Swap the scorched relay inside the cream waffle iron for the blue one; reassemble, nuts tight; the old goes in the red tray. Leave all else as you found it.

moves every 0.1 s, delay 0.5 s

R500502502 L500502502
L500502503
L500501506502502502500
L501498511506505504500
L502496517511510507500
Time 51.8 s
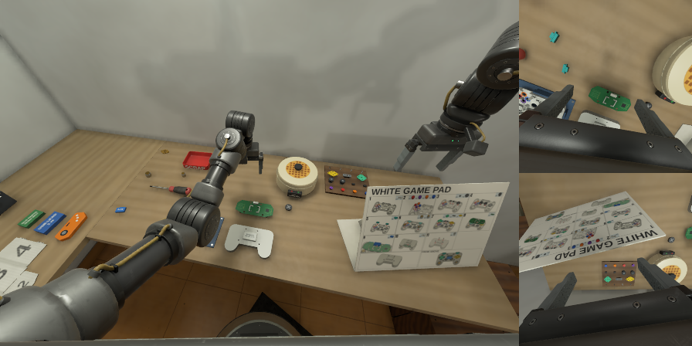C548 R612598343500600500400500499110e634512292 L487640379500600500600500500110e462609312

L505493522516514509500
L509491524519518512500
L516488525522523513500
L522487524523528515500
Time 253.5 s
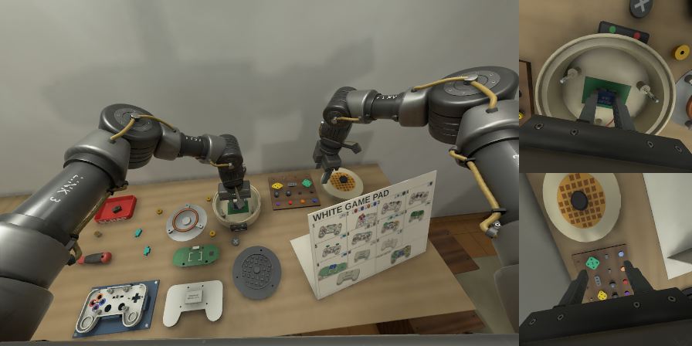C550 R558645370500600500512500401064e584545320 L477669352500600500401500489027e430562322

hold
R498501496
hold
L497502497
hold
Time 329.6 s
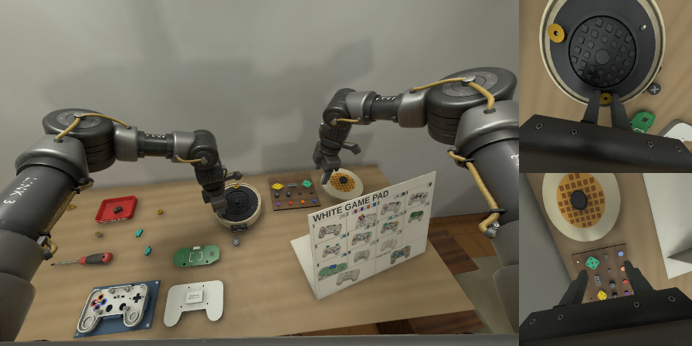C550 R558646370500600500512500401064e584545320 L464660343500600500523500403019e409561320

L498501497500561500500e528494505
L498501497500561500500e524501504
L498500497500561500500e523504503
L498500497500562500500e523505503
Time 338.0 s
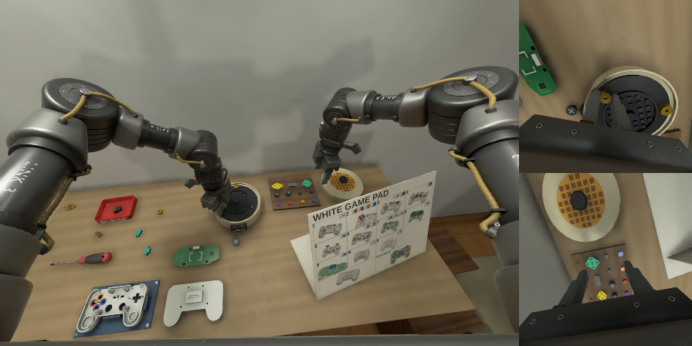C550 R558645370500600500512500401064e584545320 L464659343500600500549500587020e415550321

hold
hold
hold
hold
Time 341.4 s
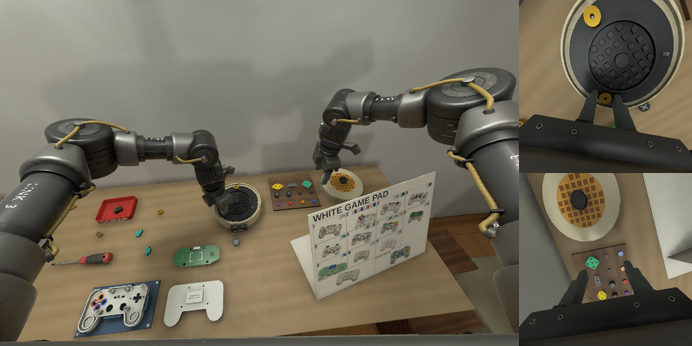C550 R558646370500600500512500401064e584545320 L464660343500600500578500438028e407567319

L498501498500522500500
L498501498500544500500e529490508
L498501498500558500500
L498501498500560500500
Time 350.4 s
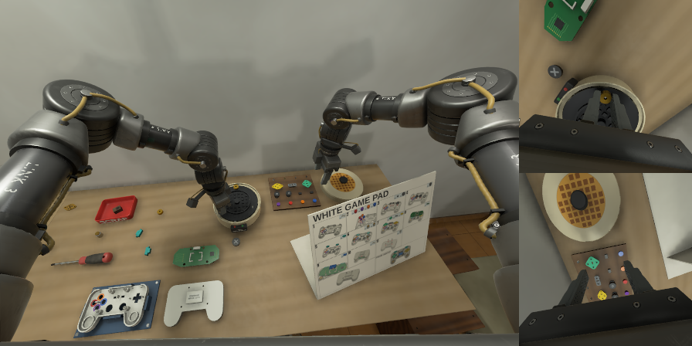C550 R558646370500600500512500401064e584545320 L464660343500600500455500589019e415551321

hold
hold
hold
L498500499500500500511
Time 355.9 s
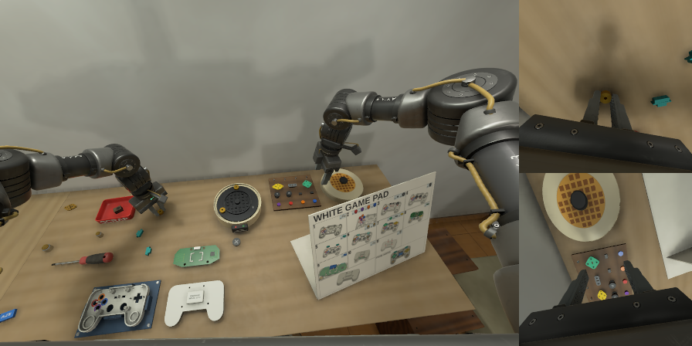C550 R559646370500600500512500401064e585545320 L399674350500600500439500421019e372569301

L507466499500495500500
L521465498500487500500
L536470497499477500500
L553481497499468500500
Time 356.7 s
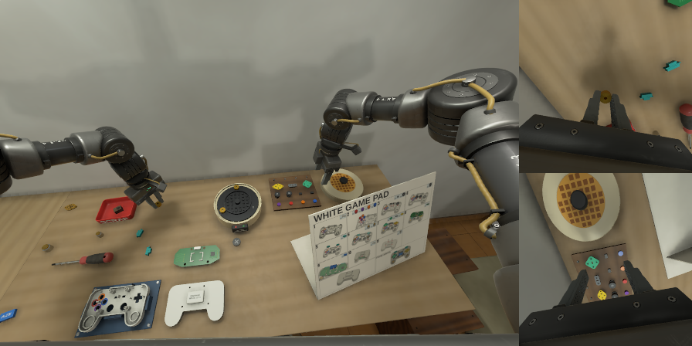C550 R559646370500600500512500401064e585545320 L405657349500600500449500414019e369561300

L567502496500458500500e574501531
L567502495500458500500e578502527
L567501495500457500500e582501523
L567501495500457500500e585501518
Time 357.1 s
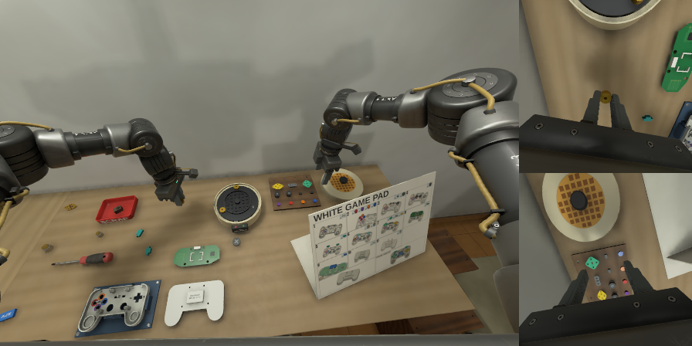C550 R559646370500600500512500401064e585545320 L430654349500600500498500400019e380561308

L565502495500459500500e587498513
L559502496500463500500e585498508
L550502496500468500500e576501502
L537501496500475500500e564505498
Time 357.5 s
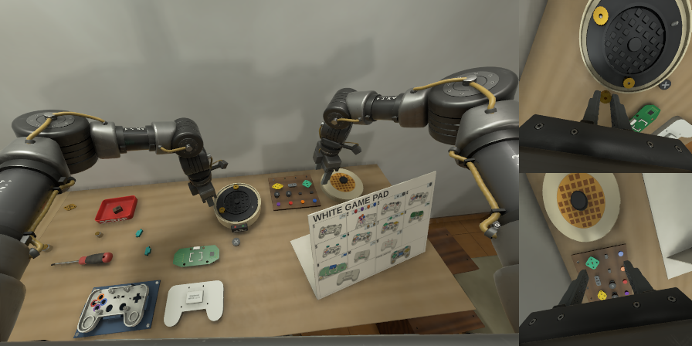C550 R558646370500600500512500401064e585545320 L457654348500600499553500415019e399561317

L525501495500482500500
L510502496500490500500
L501502496
hold
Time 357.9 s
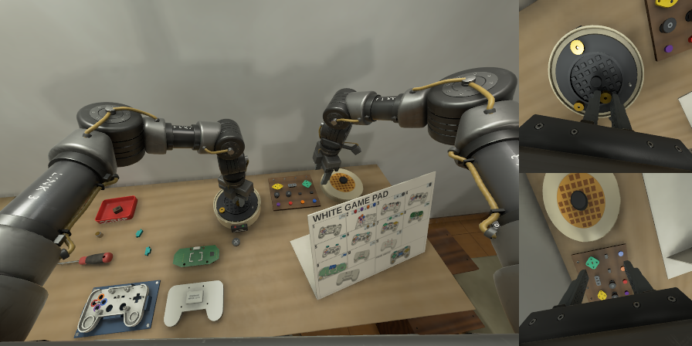C550 R558646370500600500512500401064e584545320 L482654347499600499589500455019e423560322

hold
hold
hold
hold
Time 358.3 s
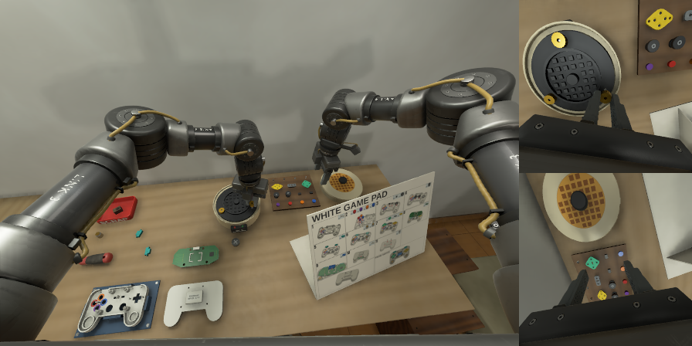C550 R558646370500600500512500401064e583545320 L492655346500600499597500475019e434562322

L498503497
L497506497
L497508496
L497508496501500500500
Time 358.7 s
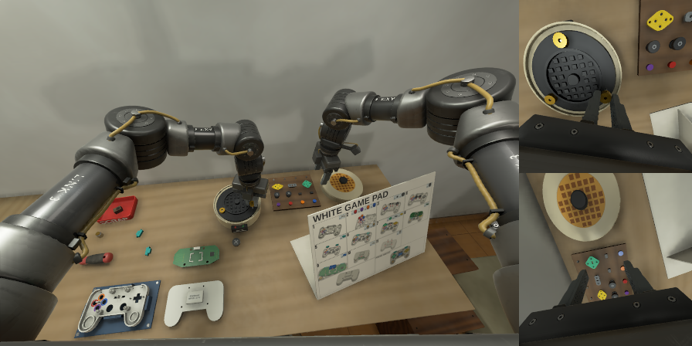C550 R558646370500600500512500401064e584545320 L492655346500600499597500475019e435562322

L497507496
L497507496
L498507496
L498508496
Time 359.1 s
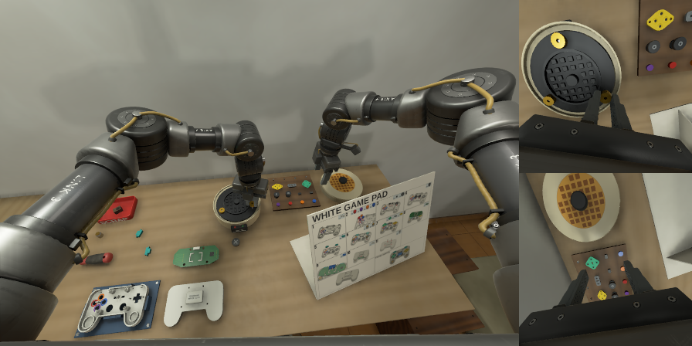C550 R558646370500600500512500401064e584545320 L492656346500600499597500475019e434563322

L498507496
L497505497
hold
hold
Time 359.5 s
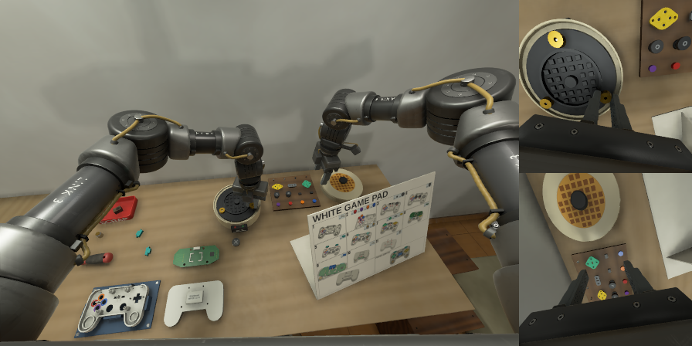C550 R558646370500600500512500401064e584545320 L492658346500600500597500475019e435565322

hold
L497504497499524501500
L497504497500548501500e535490498
L497504497500561500500e534487498
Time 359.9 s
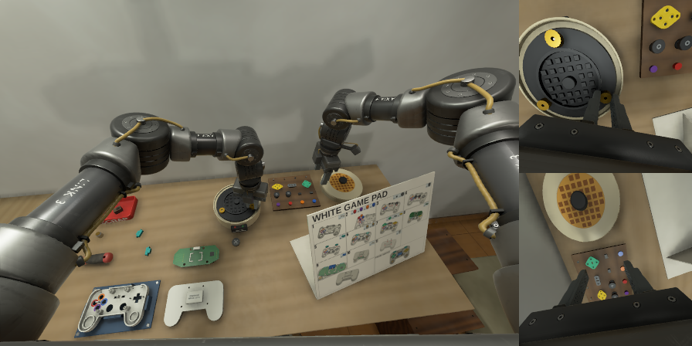C550 R558646370500600500512500401064e584545320 L492660347500600500597500475019e435566322

L497504497500561500500e534486497
L497504497500562501500
L497504497500563501500
L497504497500563501500
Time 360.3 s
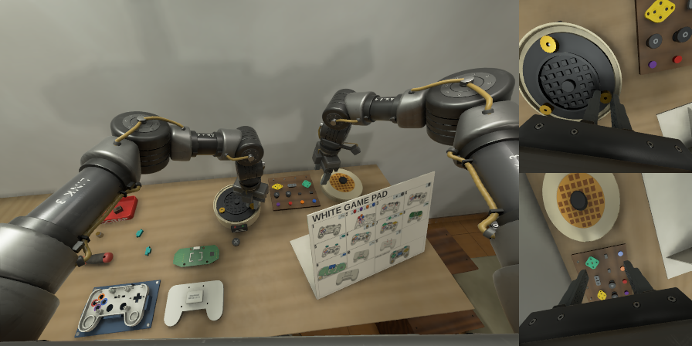C550 R558646370500600500512500401064e584546321 L492660347500600500590500457019e435565322

L497504497500562501500e531504496
L497504497500562501500e529507496
L497504497499562500500e527509496
L497504497499562500500e527509496
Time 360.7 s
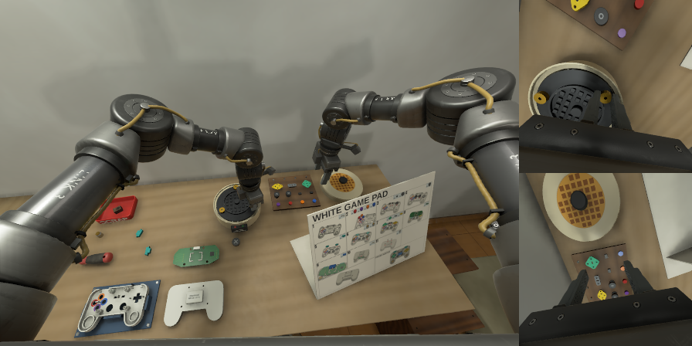C550 R558646370500600500512500401064e584545320 L492659347500600500529500404019e438557322

L497504497500562500500e526510497
L497504497500562500500e526509496
L497504497500562500500e526510497
L497503497500562501500e527510496
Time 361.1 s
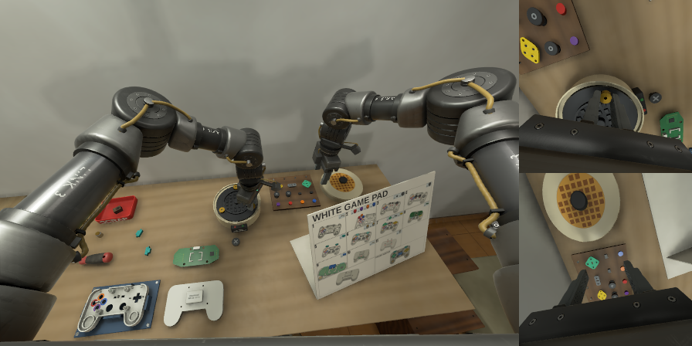C550 R558645370500600500512500401064e584545320 L492659347500600500447500415019e440554322

L497503497500562500500e526508497
L497503497499562500500e527508496
L497503497499562500500e527508496
L497503497500562500500e526509497
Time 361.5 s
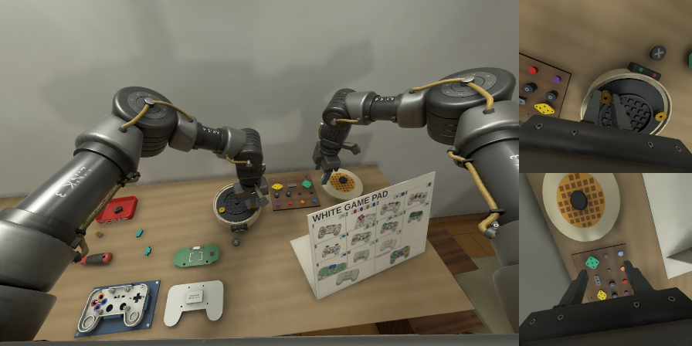C550 R558646370500600500512500401064e584545320 L492660347500600500401500483019e440554322

L497503497500562500500e526508496
L497503497500561500500e526508497
L497503497500561500500e525510497
L497503497500561500500e525509497
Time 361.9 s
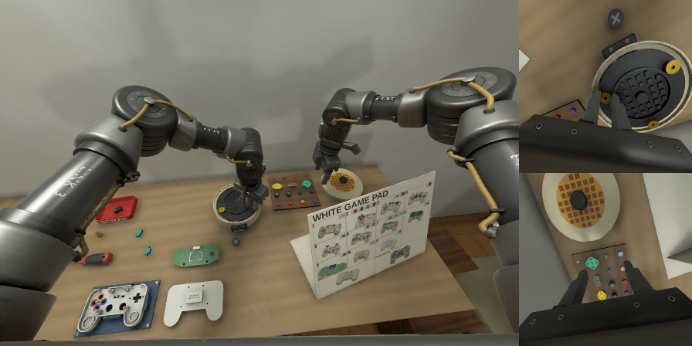C550 R558646370500600500512500401064e584545320 L492659346500600500422500563019e440554322

L497503497500562500500e526508497
L497503497500562501500
L497503497500557501510
L497503497500538501509
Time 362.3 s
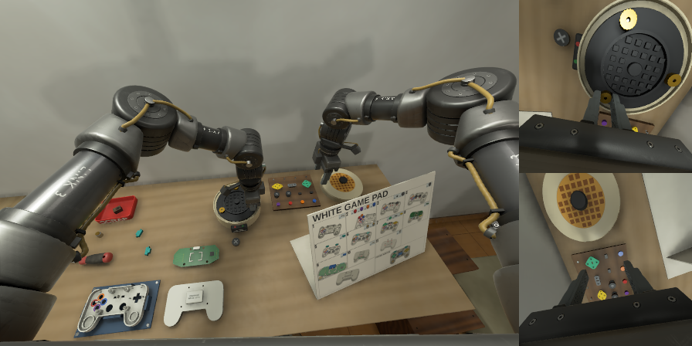C550 R558646370500600500512500401064e584545320 L492659346500600500495500600019e441553322

hold
hold
hold
hold
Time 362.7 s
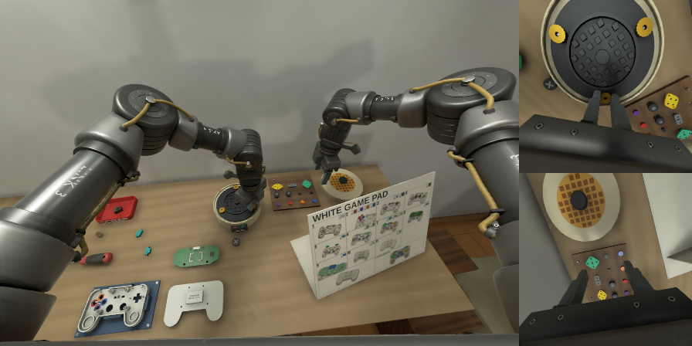C550 R558646370500600500512500401064e584545320 L492660346500600500571500570019e441553322

hold
hold
hold
hold
hold
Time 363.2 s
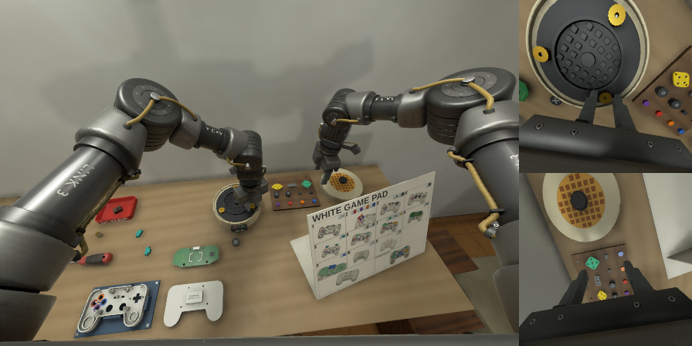C550 R558646370500600500512500401064e584545320 L492660346500600500586500552028e443550321

L496502498500476500500
L496502498500453500500
L496502497500440500500
L496502497500440501500
L496502497500439501500
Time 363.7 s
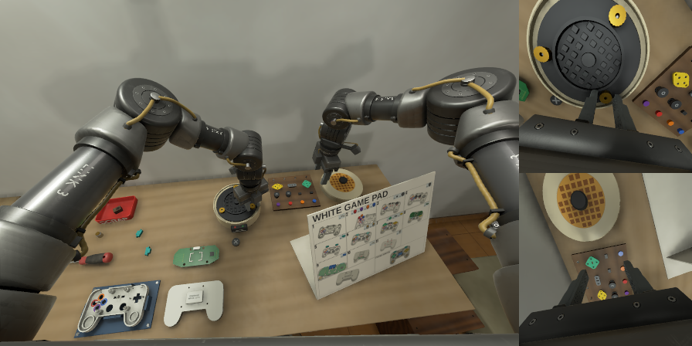C550 R558646370500600500512500401064e584545320 L492660346500600500585500552028e443550322

L497502497500439500500
L497502497500439500500
L498502496500439501500
L497502496500439501500
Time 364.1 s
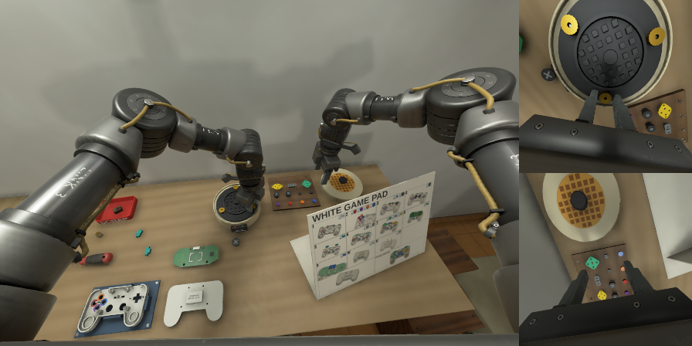C550 R558646370500600500512500401064e584545320 L492660346500600500540500592028e440554322

L497502496500439501500e528511496
L497502496500439500500e528503497
L498501496500440500500e530501498
L498501495500440501500e528503496
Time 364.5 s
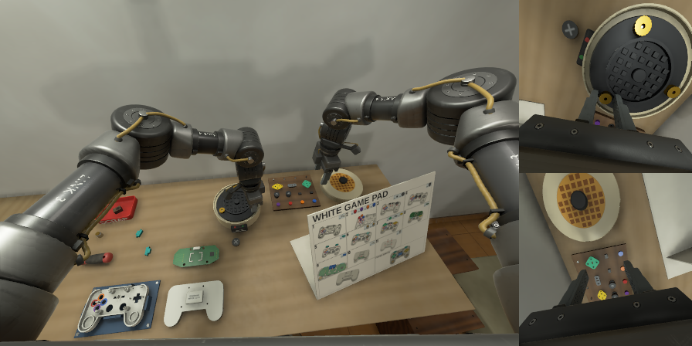C550 R558646370500600500512500401064e584545320 L492660346500600500458500591028e436562322

L498501495500439501500e530502497
L498501496500439501500e531501497
L498501496500440500500e530502498
L498502496500439500500e528502497
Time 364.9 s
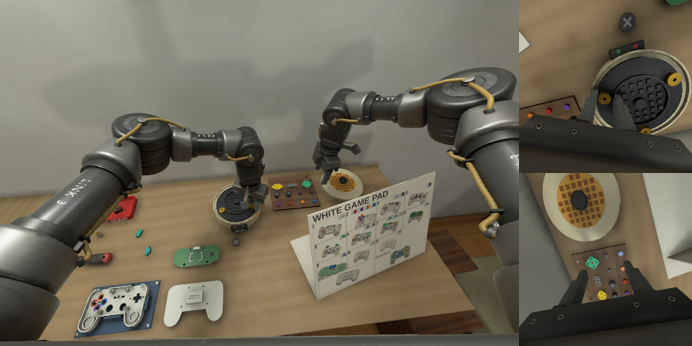C550 R558646370500600500512500401064e584545320 L492660346500600500404500529028e435566321

L498501496500440500500e530501498
L498501496500440501500e529503496
L498501495500439501500e529511496
L498502495500439501500e527509495
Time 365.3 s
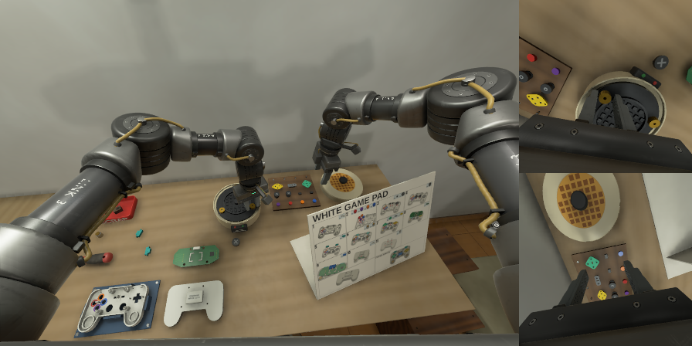C550 R558646370500600500512500401064e584545320 L492660346500600499415499448028e435566322

L497502495499440500500e528505497
L497501496500440500500e529501498
L498501495500439500500e529501498
L498501495500440501500e528503496
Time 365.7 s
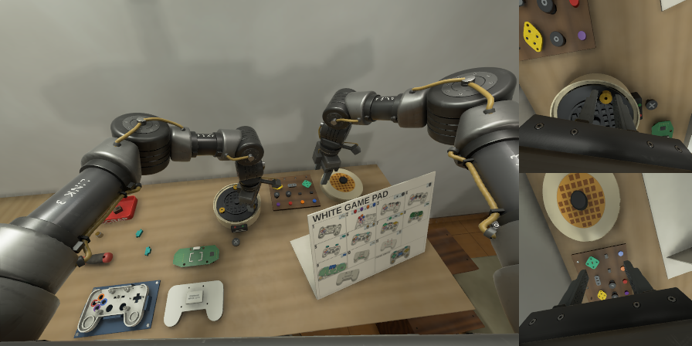C550 R558646370500600500512500401064e584545320 L492660346500600500482500402028e435566322

L498501495500443500472e528507497
L498501495499464500500e527507496
L498502495499486500500
hold
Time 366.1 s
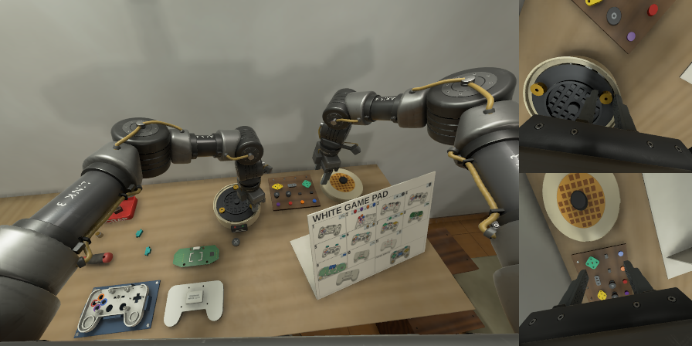C550 R558646370500600500512500401064e584545320 L492660346500600500561500421028e434568321

L498501496500504500500
L498501496500524500500
L497501496500545500500
L497501497500558500500
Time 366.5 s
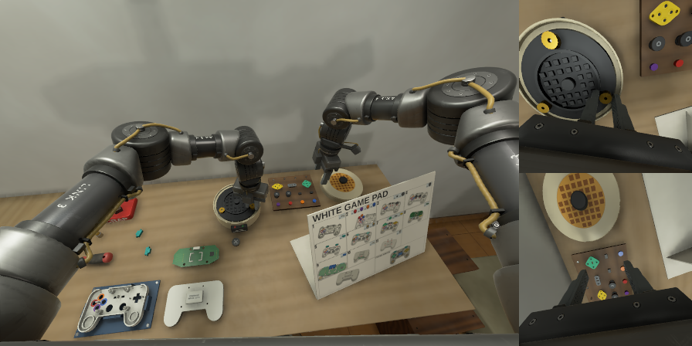C550 R558646370500600500512500401064e584545320 L492660346500600500596500473020e434570321

L497501497500561500500e536485500
L497501497500561500500
L497501497500561500500
L497501497500561500500
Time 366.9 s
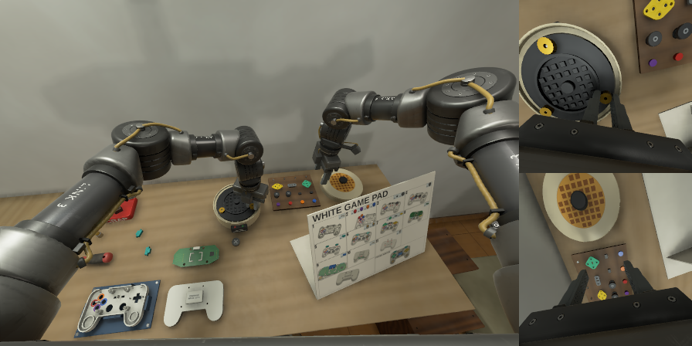C550 R558646370500600500512500401064e584545320 L492660346500600499590500456020e434570321

L497501497500562500500e538486498
L497501497500561500500
L497501497500561501500e536494495
L497501497500562501500e532502495
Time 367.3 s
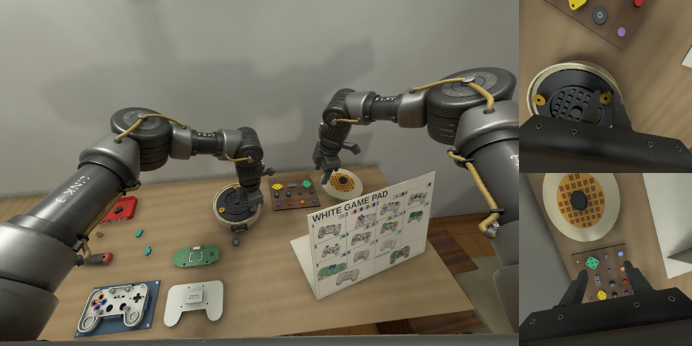C550 R558646370500600500512500401064e584545320 L492660346500600499528499404020e436563322

L497501497500561500500e527507496
L497501496500561500500e527507497
L497501496500561500500e527507497
L497501496500561500500e526507496
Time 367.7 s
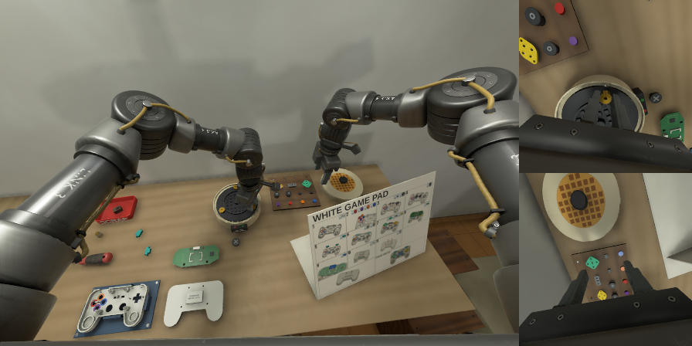C550 R558646370500600500512500401064e584545320 L492660346500600499447499415020e439556322

L497501496499561500500e527508496
L496501496499562500500e526507496
L496501496499561500500e526507496
L496501497500561500500e525508497
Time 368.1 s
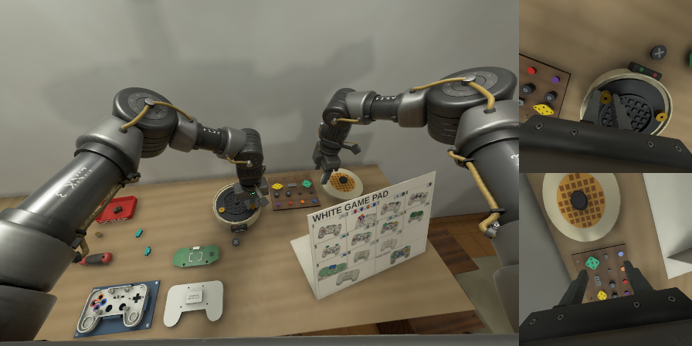C550 R558646370500600500512500401064e584545320 L492660346499600500401499483020e440554322

L496501497499561500500e525509496
L496501497499561500500e527506496
L496501497499562500500e527506496
L496501497500562500500e524507496
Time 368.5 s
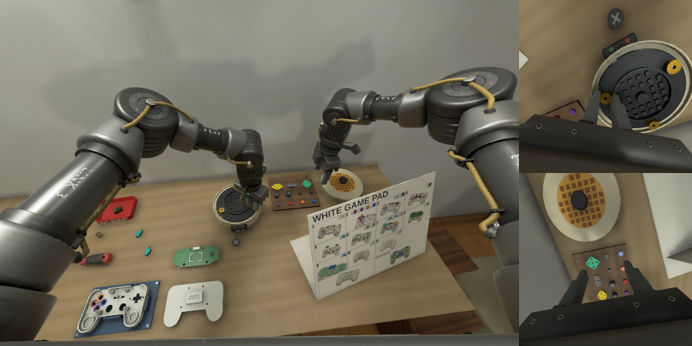C550 R558646370500600500512500401064e584545320 L492660346499600500422500563020e441554322

L496501498500561500500e525508497
L496501498500561500500e527504497
L497501498500557501510e532501495
L497501498500537501508
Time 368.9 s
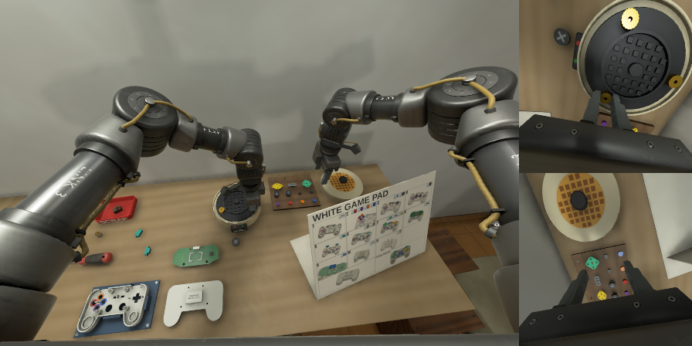C550 R558646370500600500512500401064e584545320 L492660346500600500495500600020e440554322

hold
L496501498500502500500
hold
L496502498
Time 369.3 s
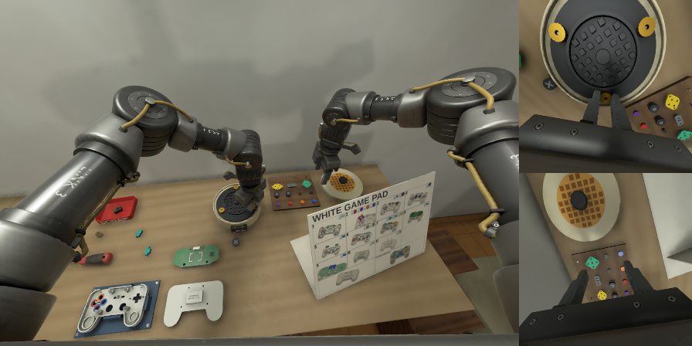C550 R558646370500600500512500401064e584545320 L492660346500600500571500570020e440553322

hold
hold
hold
hold
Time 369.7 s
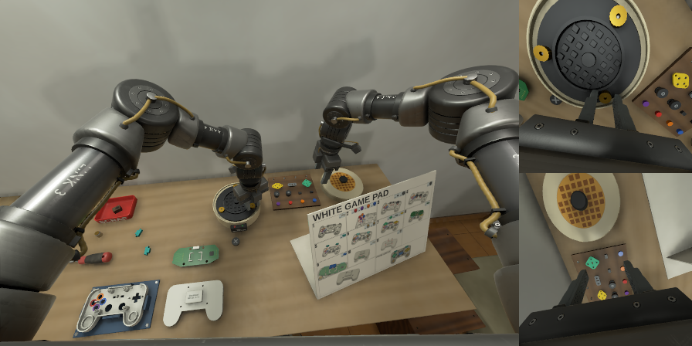C550 R558645370500600500512500401064e584545320 L492659346500600500585500553028e442551322

hold
hold
L497501498
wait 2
L497501497500477501500
L497501497500454501500
L497502497500440500500
L496502498500439500500
L496503497500439501500
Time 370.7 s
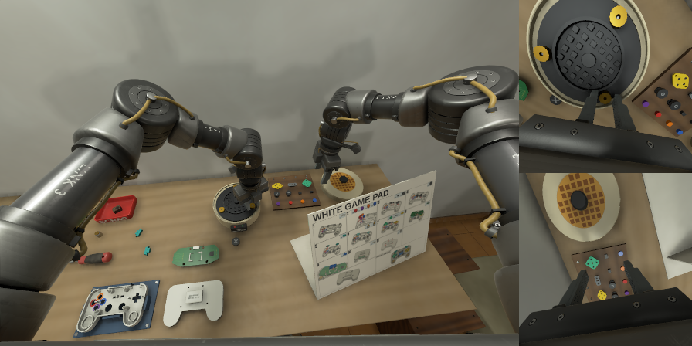C550 R558645370500600500512500401064e584545320 L492659346500600500585500553028e442551322

L497502497500440501500
L498502496500440501500
L498501496500439501500
L497502496500439501500e527512496
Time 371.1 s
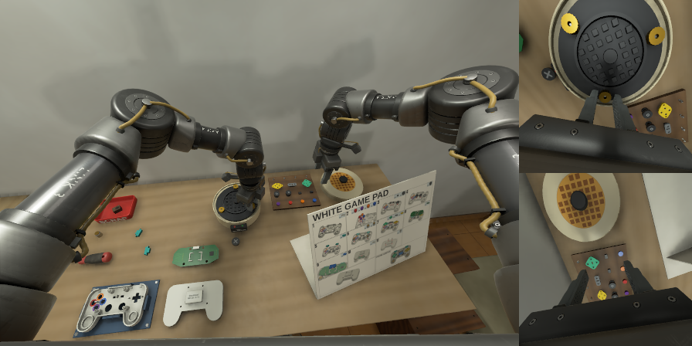C550 R558645370500600500512500401064e584545320 L492659346500600500539500592028e439555322

L497502496500439501500e528504496
L498501496501440500500e529502498
L498501496501440500500e529503498
L498501496500440501500e529502496
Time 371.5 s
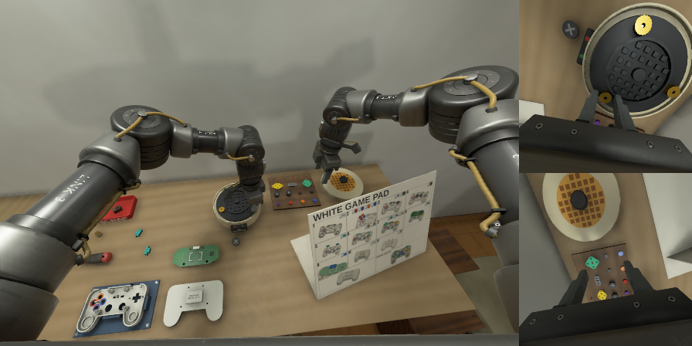C550 R558645370500600500512500401064e584545320 L492659346499600499458500591028e437562322

L497501496500440501500e528503496
L498501496500439501500e529502496
L498502495500440500500e528501497
L498501496500440500500e528503497
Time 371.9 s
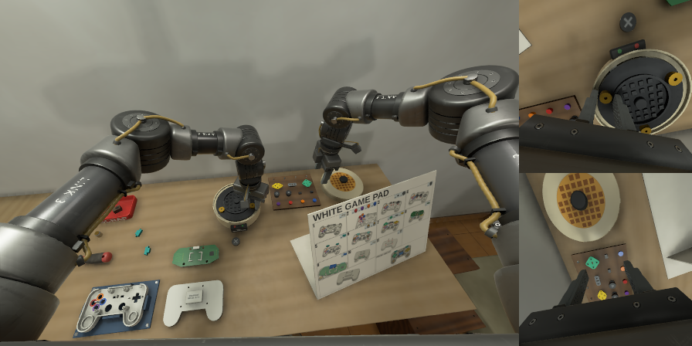C550 R558645370500600500512500401064e584545320 L492659346500600500404500529028e435565322

L497501496500440500500e529503498
L497502496500440501500e531502497
L498502496500440501500e529503496
L498501497500440500500e528503497
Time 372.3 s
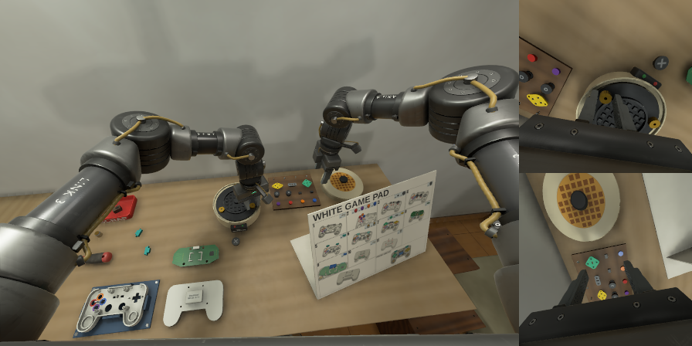C550 R558645370500600500512500401064e584544320 L492659346500600500415499448028e435565322

L497501496500439500500e527501497
L497501496500440500500e529502498
L498501496500439500500e528502497
L498501496499440500500e529506497
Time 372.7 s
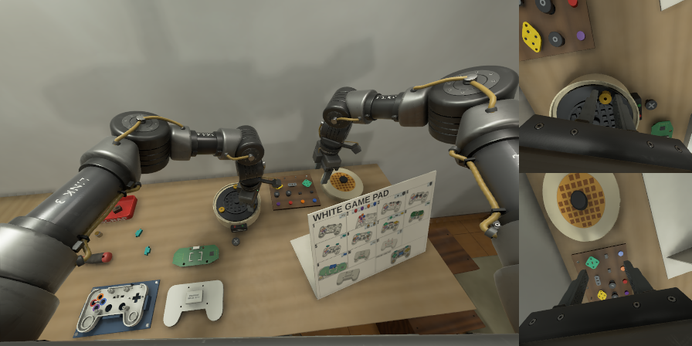C550 R558645370500600500512500401064e584545320 L492659346500600500481500402028e435565322

L498501496499443501472
L497502496499464501500
L498502495500486500500
L498501496500498500500
